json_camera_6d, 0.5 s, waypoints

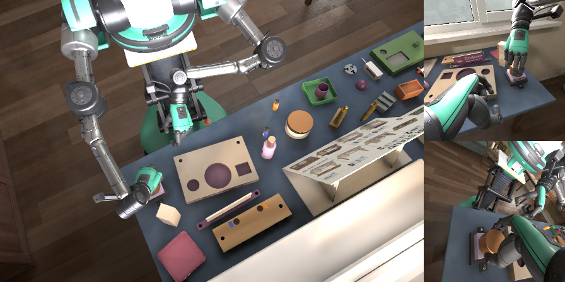R -209 148 996, 5 40 91, 8 -91 40, 51, tips 15 15 124, 24 80 126, 6 81 125, -10 40 62, -21 40 56. L -151 -9 1044, -42 60 68, -49 -78 38, 16, tips 17 -25 106, 17 -68 107, 6 -44 74, -10 -40 66, -22 -39 59. Base. Camera 1026, -5 -41 -91
{"right": {"position": [-0.209, 0.148, 0.996], "rotation": [-0.996, -0.050, 0.076, 0.077, -0.914, 0.399], "gripper": 0.051, "thumb": [0.015, 0.015, 0.124], "index": [0.024, 0.080, 0.126], "middle": [0.006, 0.081, 0.125], "ring": [-0.010, 0.040, 0.062], "little": [-0.021, 0.040, 0.056]}, "left": {"position": [-0.151, -0.009, 1.044], "rotation": [-0.761, 0.175, -0.625, -0.494, -0.781, 0.382], "gripper": 0.016, "thumb": [0.017, -0.025, 0.106], "index": [0.017, -0.068, 0.107], "middle": [0.006, -0.044, 0.074], "ring": [-0.010, -0.040, 0.066], "little": [-0.022, -0.039, 0.059]}, "base": [0.000, 0.000, 0.000]}

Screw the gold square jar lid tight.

{"right": {"position": [-0.209, 0.148, 0.996], "rotation": [-0.975, -0.178, 0.132, 0.215, -0.897, 0.385], "gripper": 0.036, "thumb": [0.016, 0.043, 0.119], "index": [0.022, 0.065, 0.123], "middle": [0.006, 0.065, 0.122], "ring": [-0.010, 0.041, 0.057], "little": [-0.021, 0.041, 0.052]}, "left": {"position": [-0.151, -0.009, 1.045], "rotation": [-0.760, 0.175, -0.625, -0.494, -0.781, 0.383], "gripper": 0.016, "thumb": [0.017, -0.025, 0.106], "index": [0.017, -0.068, 0.107], "middle": [0.006, -0.044, 0.075], "ring": [-0.010, -0.040, 0.066], "little": [-0.021, -0.039, 0.059]}, "base": [0.000, 0.000, 0.000]}
